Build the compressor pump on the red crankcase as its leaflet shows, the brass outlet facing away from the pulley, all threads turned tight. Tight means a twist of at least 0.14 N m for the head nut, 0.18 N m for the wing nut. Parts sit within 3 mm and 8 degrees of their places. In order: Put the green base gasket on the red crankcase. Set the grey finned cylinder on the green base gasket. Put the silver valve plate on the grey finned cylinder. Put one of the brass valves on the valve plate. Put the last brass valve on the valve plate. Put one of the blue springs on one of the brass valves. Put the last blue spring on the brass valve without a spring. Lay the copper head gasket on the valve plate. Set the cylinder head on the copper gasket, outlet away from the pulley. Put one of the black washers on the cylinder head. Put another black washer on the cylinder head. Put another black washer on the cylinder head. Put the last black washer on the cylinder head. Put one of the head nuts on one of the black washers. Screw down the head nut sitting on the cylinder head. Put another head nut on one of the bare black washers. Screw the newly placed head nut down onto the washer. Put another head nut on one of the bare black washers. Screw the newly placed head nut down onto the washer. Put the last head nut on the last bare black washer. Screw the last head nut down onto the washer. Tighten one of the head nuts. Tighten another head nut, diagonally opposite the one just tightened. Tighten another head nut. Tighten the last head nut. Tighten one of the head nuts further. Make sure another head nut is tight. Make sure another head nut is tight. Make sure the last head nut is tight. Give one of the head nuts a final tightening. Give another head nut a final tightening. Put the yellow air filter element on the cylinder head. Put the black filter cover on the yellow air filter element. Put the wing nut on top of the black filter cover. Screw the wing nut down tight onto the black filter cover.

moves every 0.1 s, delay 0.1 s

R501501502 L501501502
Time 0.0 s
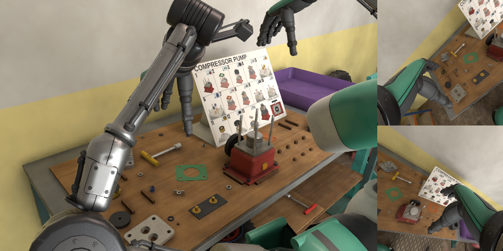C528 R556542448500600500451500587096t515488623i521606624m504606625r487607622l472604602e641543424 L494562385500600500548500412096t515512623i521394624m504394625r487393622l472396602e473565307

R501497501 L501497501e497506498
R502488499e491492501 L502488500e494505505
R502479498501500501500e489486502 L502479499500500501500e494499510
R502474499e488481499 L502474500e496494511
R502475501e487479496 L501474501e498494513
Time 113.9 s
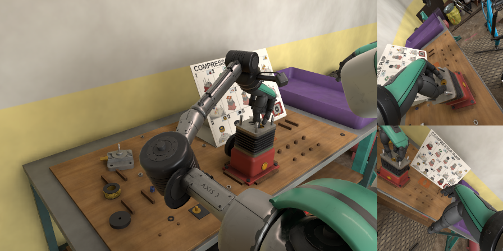C528 R623570459500600500435500576096t515488623i521606624m504606625r487607622l472604602e700571406 L554596447500600500429500429009t515470624i515436625m507457570r490460562l479461557e494578368

L500499502r500500502
L500495502t500498500i499499501m500499502r500500502l500500502
L501487503i500501500r500500502
L501477502i500503500e497486497
L501474502e497484497
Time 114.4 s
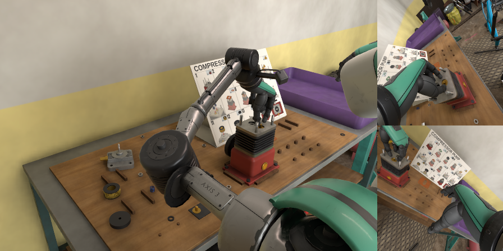C528 R623570459500600500435500576096t515488623i521606624m504606625r487607622l472604602e700571406 L554593447500600499429500429008t515469624i515435626m507457574r490460565l478461559e495575369

L501479502i500502500
L501489502
L500495502
L500499502
hold
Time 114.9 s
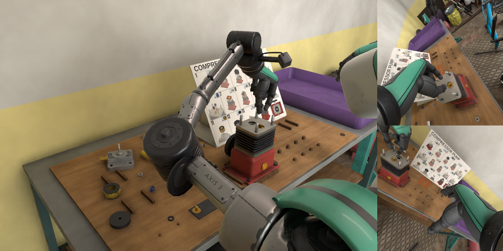C528 R623570459500600500435500576096t515488623i521606624m504606625r487607622l472604602e700572407 L554585447500600500429500429006t515468624i515437626m507457574r490460566l478461559e496571369

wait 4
L500502503
hold
hold
hold
L496501499
L489502495
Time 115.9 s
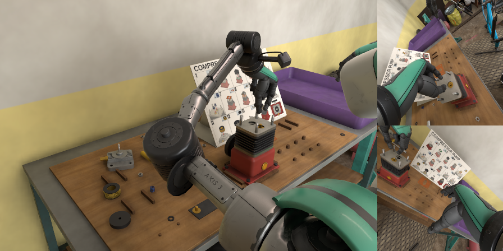C528 R623570459500600500435500576096t515488623i521606624m504606625r487607622l472604602e700572407 L554585447500600500429500429006t515468624i515437626m507457574r490460566l478461559e496571369

L477503489
L467505482500499500500
L460509476500498500500
L458514471499498500500e464513456
L459519469499497500500
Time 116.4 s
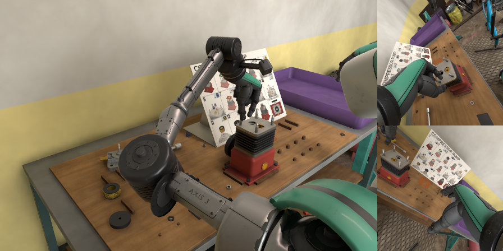C528 R623570459500600500435500576096t515488623i521606624m504606625r487607622l472604602e700572407 L537588436500600500431500427006t515468624i515437626m507457574r490460566l478461559e484576357

L462523468499495500500
L464527467499494500500
L466530467499494500500
L469532467499494500500
L472535467499494500500
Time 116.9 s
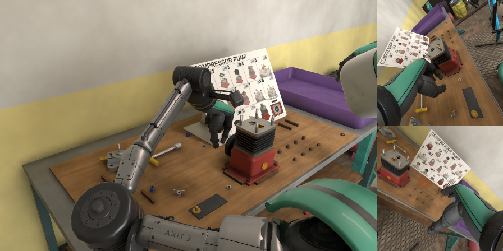C528 R623570459500600500435500576096t515488623i521606624m504606625r487607622l472604602e700572406 L519601418500600500439500421006t515468624i515437626m507457574r490460566l478461559e472584332

L475538468500493500500
L478539469500492500500
L482539473499493500500
L487537479499495500500
L493530489499497500500
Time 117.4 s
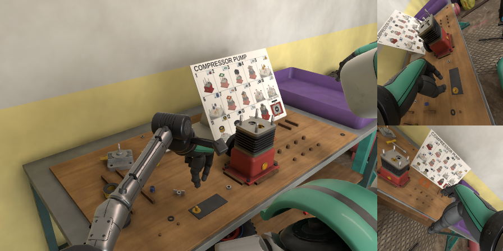C528 R623570458500600500435500576096t515488623i521606624m504606625r487607622l472604602e700572406 L509620403500600500448500414006t515468624i515437626m507457574r490460566l478461559e470587307

L497521497e501495481
L500511501
L500504502
hold
hold
hold
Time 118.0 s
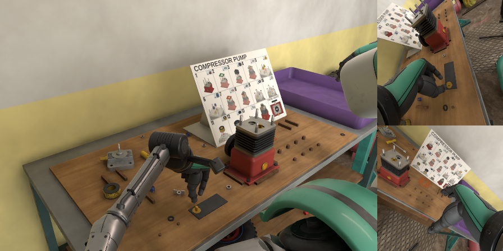C528 R623570459500600500435500576096t515488623i521606624m504606625r487607622l472604602e700572407 L508625402500600500449500414006t515468624i515437626m507457574r490460566l478461559e470586305

L500506502
L500512502
L501518502
L501520502
L501518502
L500513502
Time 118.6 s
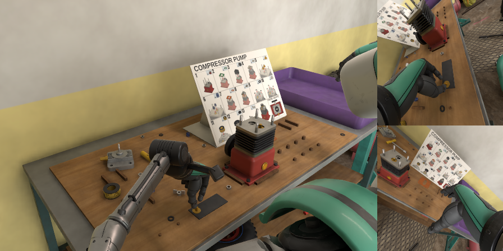C528 R623570459500600500435500576096t515488623i521606624m504606625r487607622l472604602e700572407 L508632402500600500449500414006t515468624i515437626m507457574r490460566l478461559e470588304

hold
hold
L501501501
hold
hold
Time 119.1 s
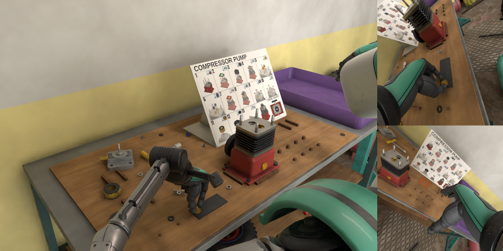C528 R623570459500600500435500576096t515488623i521606624m504606625r487607622l472604602e700572406 L508634402500600500449500414006t515468624i515437626m507457574r490460566l478461559e470588304

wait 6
L501502501
L501504501
L501505501
L501504502
L501504502
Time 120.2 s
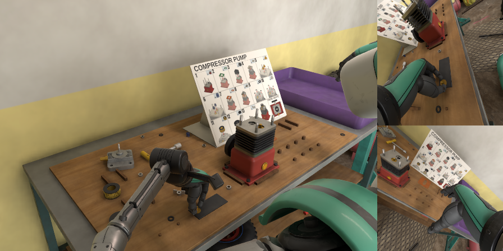C528 R623570459500600500435500576096t515488623i521606624m504606625r487607622l472604602e700572406 L508635402500600500449500414006t515468624i515438626m507457574r490460566l478461559e470589304

L500501502
L500501501
hold
hold
Li500500499
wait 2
L500499502
Li500500501
L500499502
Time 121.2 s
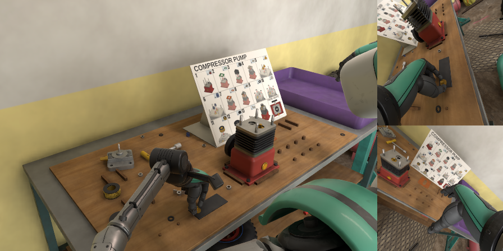C528 R623570459500600500435500576096t515488623i521606624m504606625r487607622l472604602e700572406 L508634402500600500449500414006t515468624i515438625m507457574r490460566l478461559e470588304

hold
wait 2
Lt500495500i501506500
hold
Li501507500
Lt500496500i500506500
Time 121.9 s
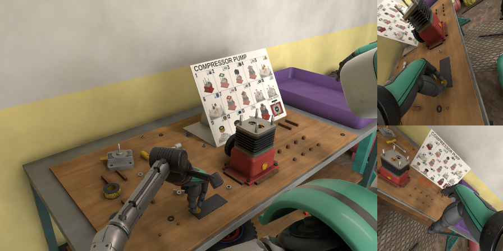C528 R623570459500600500435500576096t515488623i521606624m504606625r487607622l472604602e700572406 L508634402500600500449500414000t515464624i516443626m507457574r490460566l478461559e470588304

Lt500499500i500503499
Lt501495498i501506497m499500499r500500499
Lt501492497i502509496m500500497r500500497l501500497
Li501508497
Lt501492498m500500497r500500497
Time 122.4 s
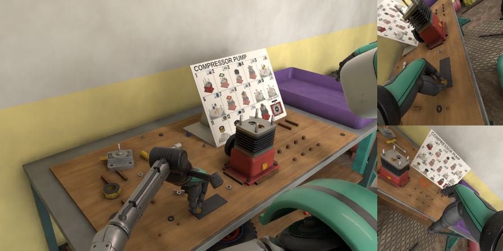C528 R623570459500600500435500576096t515488623i521606624m504606625r487607622l472604602e700572407 L508634402500600500449500414000t515464624i517445625m506456572r490460564l479461558e470588304

Lm500500497r500500497l501499497
Lm500500497
Lm500500497r500500497l500499498
hold
Lm500500497r500499498l500499498
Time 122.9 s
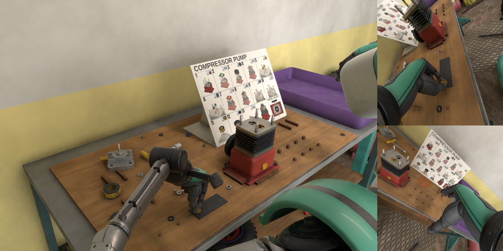C528 R623570459500600500435500576096t515488623i521606624m504606625r487607622l472604602e700572406 L508634402500600500449500414000t515463624i516445625m506456567r490460559l479460554e470588304

hold
hold
L500500501m500499498r500499499l500499499
L500499501
L501498501
L501498502r499499499
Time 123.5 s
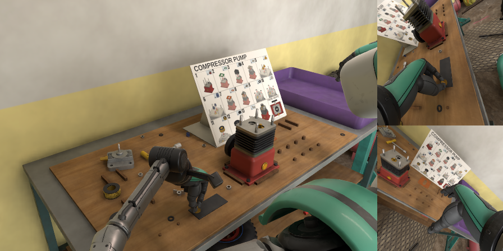C528 R623570459500600500435500576096t515488623i521606624m504606625r487607622l472604602e700572406 L507634402500600500449500414000t515463624i516445625m507455564r490458557l478458552e470588304

hold
hold
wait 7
L501500501
L501499501
L501497502
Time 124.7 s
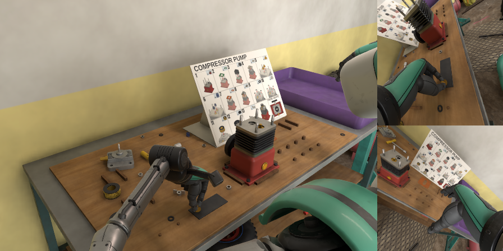C528 R623570459500600500435500576096t515488623i521606624m504606625r487607622l472604602e700572406 L508633402500600500449500414000t515463624i516445625m507455564r490458557l478458552e470588304

L500495502
L500491502
L501486503
L506475508500498500500
L512465514500497500500
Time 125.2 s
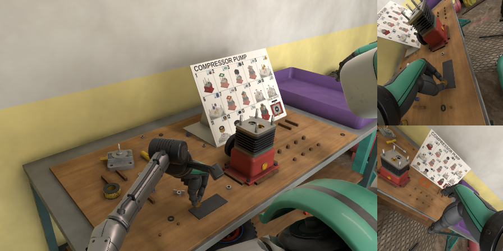C528 R623570459500600500435500576096t515488623i521606624m504606625r487607622l472604602e700572407 L508626402500600500450500413000t515463624i516445625m507455564r490458557l478458552e470587306

L517458521500495500500
L520455526500494501500
L522454528500493501500
L522453527500493500500e502485535
L521454527500493500500
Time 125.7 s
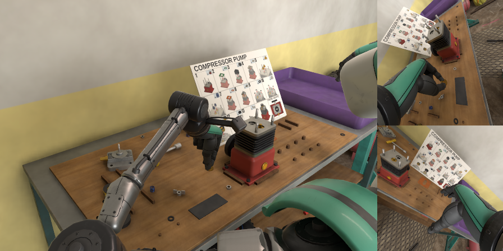C528 R623570459500600500435500576096t515488623i521606624m504606625r487607622l472604602e700572407 L518603414500600500459500409000t515463624i516445625m507455564r490458557l478458552e470584325

L522454527500493500500
L525458530500492500500
L527463534501491500500
L531473539501489500500
L534484543501488500500
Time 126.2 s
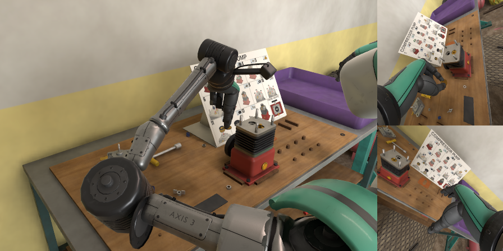C528 R623570459500600500435500576096t515488623i521606624m504606625r487607622l472604602e700572407 L530583429500600500473500404000t515463624i516445625m507455564r490458557l478458552e479573349

L536496545500488500500e526484536
L536506545500489501500e526488531
L532512541501489501500
L527516535501491500500t500492497
L518520525501494500500
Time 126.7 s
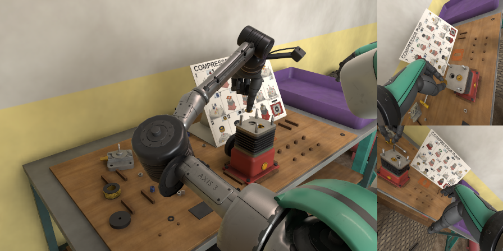C528 R623570459500600500435500576096t515488623i521606624m504606625r487607622l472604602e700572407 L547585449499600499492499400000t515463624i516445625m507455564r490458557l478458552e494568368

L511523515501497500500
L504522507
L501519503501499500500
L500511502
L501505502
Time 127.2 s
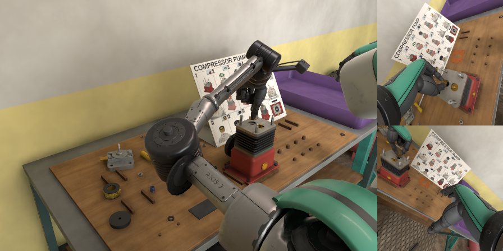C528 R623570459500600500435500576096t515488623i521606624m504606625r487607622l472604602e700572407 L549593453499600500496500400000t514463624i516445625m507455564r490458557l478458552e496572369

hold
hold
L500502502
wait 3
L500502502
L500504502
L501506502
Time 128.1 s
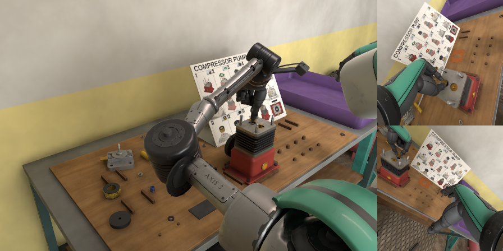C528 R623570459500600500435500576096t515488623i521606624m504606625r487607622l472604602e700572407 L549594453499600500496500400000t514463624i516445625m507455564r490458557l478458552e496572369

L501507503
L501507503
L500507502
L500506502
hold
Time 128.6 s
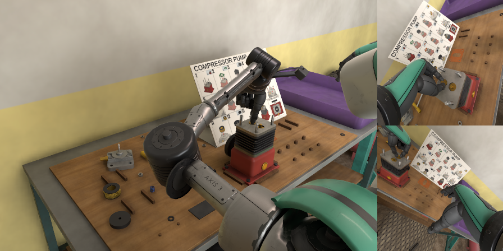C528 R623570459500600500435500576096t515488623i521606624m504606625r487607622l472604602e700572407 L549597453499600500496500400000t514463624i516445625m507455564r490458557l478458552e496573369

L501502502
hold
hold
Lt501496499i501504499
Lt501500500i500501500
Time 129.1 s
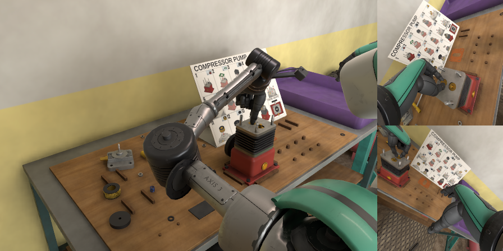C528 R623570459500600500435500576096t515488623i521606624m504606625r487607622l472604602e700572407 L549597453499600500496500400000t514463624i516445626m507455564r490458557l478458552e496573369

Lt500501500i500499500
Lt500502500i500498500
Lt500502500i500497500
Lt500503500i499496500
Lt500504500i499494500
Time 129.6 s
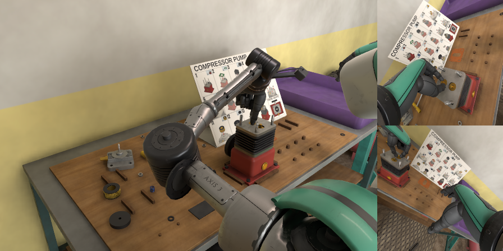C528 R623570459500600500435500576096t515488623i521606624m504606625r487607622l472604602e700572407 L549597453499600500496500400001t514466624i516444625m507455564r490458557l478458552e496573369

Lt500504500i499494500
Lt500504500i499493501
hold
Lt500501500
Lt501498500i500499500m500501510r500502509l501503508
L501500502t502492499i501506498m500501509r500502508l501503507
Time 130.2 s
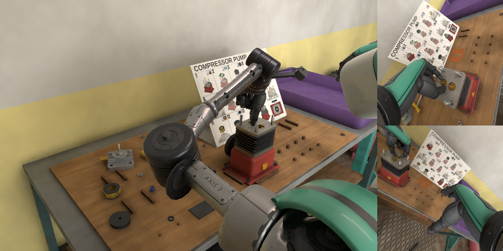C528 R623570459500600500435500576096t515488623i521606624m504606625r487607622l472604602e700572407 L550597453499600500496500400008t514470624i516439625m507455564r490458557l478458552e496573369

L501495502t502486497i502513496m500500503r500500503l500501502
L501486502t502483495i503517494m500500497r500500497l500500497
L500477502t500506502i499493503m500500502r500500502l500500502e497486496
L500475502i498489503m500501504r500501503l501501503
L501479502t499509502l500500502
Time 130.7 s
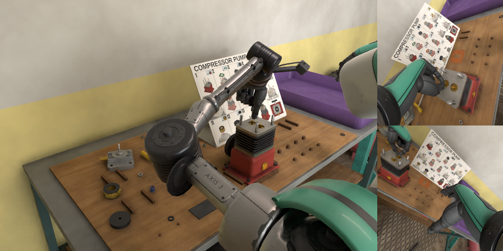C528 R623570459500600500435500576096t515488623i521606624m504606625r487607622l472604602e700572407 L549590453499600500496500400000t516463623i517444624m507457571r490460564l479461558e497569370

L501488502m499500502r500500502l500500501
Lr500500501
hold
hold
hold
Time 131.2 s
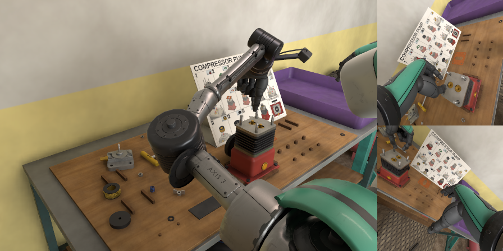C528 R623570459500600500435500576096t515488623i521606624m504606625r487607622l472604602e700572407 L550585453499600500496500400007t515469624i515438625m506457574r490460566l478461559e498567370

hold
L495501500500499500500t500505500i500495500
L487501497500498499500
L474501491500496499500
L462501487499495500500
L453501483499493500500e467504467
L449502481499492500500e467504463
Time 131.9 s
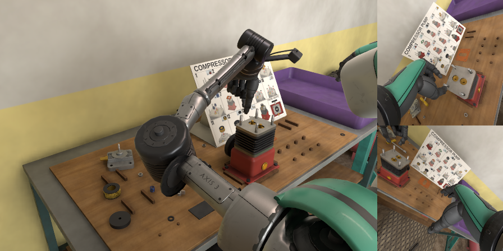C528 R623570459500600500435500576096t515488623i521606624m504606625r487607622l472604602e700572407 L538585448500600500501500400014t515474624i516433625m506457575r490460566l478461559e489569362

L447506480500492500500e468507460
L448510480500492500500e471510459
L450517481499493500500e473513457
L452523482499493500500e477514458
L455531484499493500500e480516457
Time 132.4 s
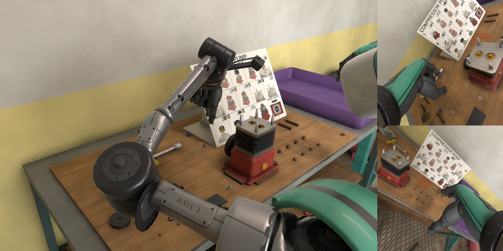C528 R623570459500600500435500576096t515488623i521606624m504606625r487607622l472604602e700572406 L511590437500600500515500401014t515474624i516433625m506457575r490460566l478461559e476574344

L458536485500493500500e483516457
L459539485499494500500
L460540485499494500500
L461539486500494500500
L462540486500494500500
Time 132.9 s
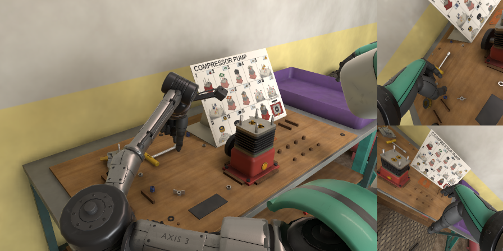C528 R623570459500600500435500576096t515488623i521606624m504606625r487607622l472604602e700572407 L490608428500600500526500404014t515474624i516433625m506457575r490460566l478461559e471582327

L466539488500495500500
L473537490500496500500
L484530495
L494521499
L500511502
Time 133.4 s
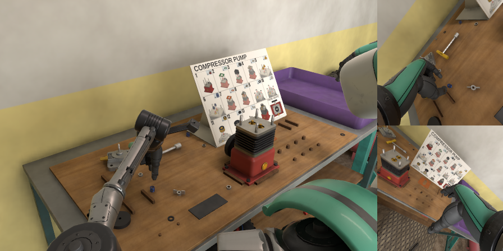C528 R623570459500600500435500576096t515488623i521606624m504606625r487607622l472604602e700572407 L477625423501600500533500406014t515474624i516433625m506457575r490460566l478461559e470586318

hold
hold
hold
hold
L500506502
L500512501499500500500
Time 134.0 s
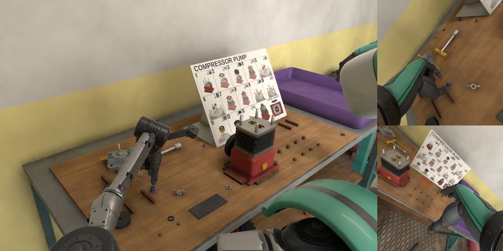C528 R623570459500600500435500576096t515488623i521606624m504606625r487607622l472604602e700572407 L477627423500600501533500406014t515474624i516433625m506457575r490460566l478461559e470587318

L501519501
L501521501e500501491
L501519501
L500512501
L500508501
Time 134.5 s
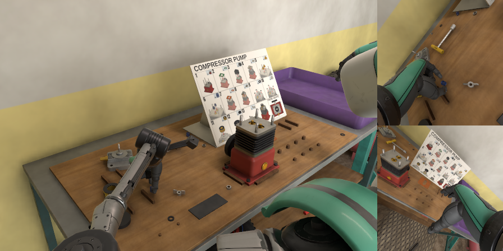C528 R623570459500600500435500576096t515488623i521606624m504606625r487607622l472604602e700571406 L477635423501600500533499406014t515474624i516433625m506457575r490460566l478461559e470588318

L500503502
hold
hold
Lt500495500i499504500
hold
Lt500495500i500504500
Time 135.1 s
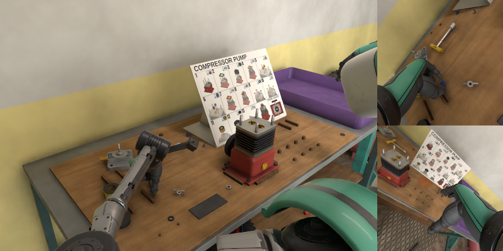C528 R623570459500600500435500576096t515488623i521606624m504606625r487607622l472604602e700571406 L477636423500600500533500406009t515470624i515436625m506457574r490460566l478461559e470588318

Lt500496500i501505500
Lt500496500
Lt500496500i500504500
Lt500496500i500505500
Lt500498499i500503499
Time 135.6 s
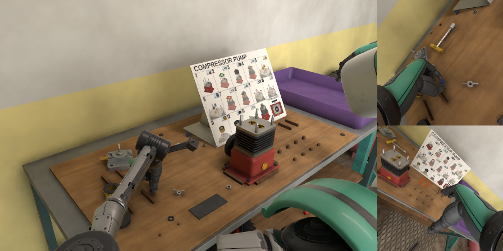C528 R623570459500600500435500576096t515488623i521606624m504606625r487607622l472604602e700571406 L477635423500600500533500406002t515466625i516440626m506457574r490460566l478461559e470588318

Lt501494498i501507498m500500498r500500498l501499498
Lt501491496i502509496m501500497r500500497
Lt501490497r500500497l501499497
Lt501489497i502509497m500500497r500500497
Lm500500497r500500497l500500498
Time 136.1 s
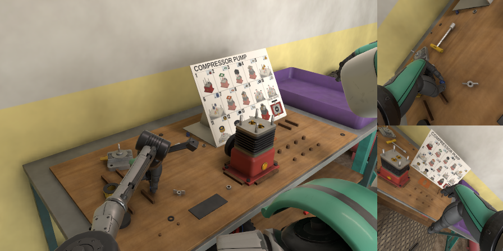C528 R623570459500600500435500576096t515488623i521606624m504606625r487607622l472604602e700571406 L477636423500600500533500406001t515465624i517442625m507457571r490460562l479460556e470588318

Li501510497m500500497r500500497l500500498
Li501511496m500500497r500500497l500500498
Lm500500497r500499497l500499498
Lm500500497l500499498
hold
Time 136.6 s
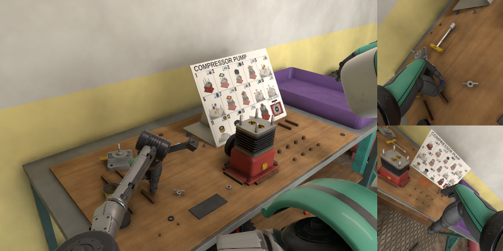C528 R623570459500600500435500576096t515488623i521606624m504606625r487607622l472604602e700571406 L477636423500600500533500406001t515465624i516442625m507456566r490459558l478459553e470588318

Lt501489497m500500497r500499498l500499498
L501499501
L501497501
L500494502m500499499r500498499
L500491502
L503485503
